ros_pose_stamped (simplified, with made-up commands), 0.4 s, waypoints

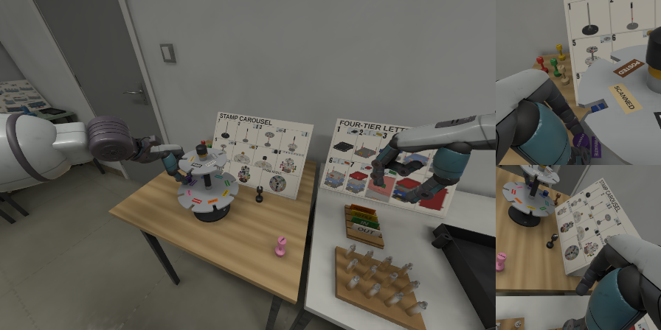R 622 -160 259, 0 0 -100, 52 86 1, 23, tips 21 28 154, 23 88 155, 8 54 92. L 602 418 122, 11 -33 -94, -94 -34 1, 7, tips 21 -38 153, 24 -76 155, 9 -56 78. Base. Head 22 35. Camera 256 34 499, 76 31 -57, 38 -92 0
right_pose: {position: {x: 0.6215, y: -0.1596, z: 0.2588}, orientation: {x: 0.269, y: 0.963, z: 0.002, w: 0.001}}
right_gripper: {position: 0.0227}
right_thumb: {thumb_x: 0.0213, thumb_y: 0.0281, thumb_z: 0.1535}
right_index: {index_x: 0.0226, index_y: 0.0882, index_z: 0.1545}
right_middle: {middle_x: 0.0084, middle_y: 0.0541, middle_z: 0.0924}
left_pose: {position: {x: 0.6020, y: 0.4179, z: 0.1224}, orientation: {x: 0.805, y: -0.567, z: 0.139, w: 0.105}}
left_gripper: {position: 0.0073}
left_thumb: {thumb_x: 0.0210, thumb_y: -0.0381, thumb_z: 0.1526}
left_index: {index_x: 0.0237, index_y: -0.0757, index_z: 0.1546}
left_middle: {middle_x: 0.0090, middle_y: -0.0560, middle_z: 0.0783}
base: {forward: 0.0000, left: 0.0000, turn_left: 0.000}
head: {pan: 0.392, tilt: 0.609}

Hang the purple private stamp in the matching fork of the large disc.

right_pose: {position: {x: 0.6214, y: -0.1597, z: 0.2588}, orientation: {x: 0.269, y: 0.963, z: 0.002, w: 0.001}}
right_gripper: {position: 0.0226}
right_thumb: {thumb_x: 0.0213, thumb_y: 0.0276, thumb_z: 0.1531}
right_index: {index_x: 0.0227, index_y: 0.0878, index_z: 0.1545}
right_middle: {middle_x: 0.0084, middle_y: 0.0542, middle_z: 0.0927}
left_pose: {position: {x: 0.6024, y: 0.4178, z: 0.1229}, orientation: {x: 0.805, y: -0.567, z: 0.140, w: 0.105}}
left_gripper: {position: 0.0096}
left_thumb: {thumb_x: 0.0210, thumb_y: -0.0372, thumb_z: 0.1525}
left_index: {index_x: 0.0237, index_y: -0.0764, index_z: 0.1545}
left_middle: {middle_x: 0.0090, middle_y: -0.0561, middle_z: 0.0782}
base: {forward: -0.0001, left: -0.0001, turn_left: 0.000}
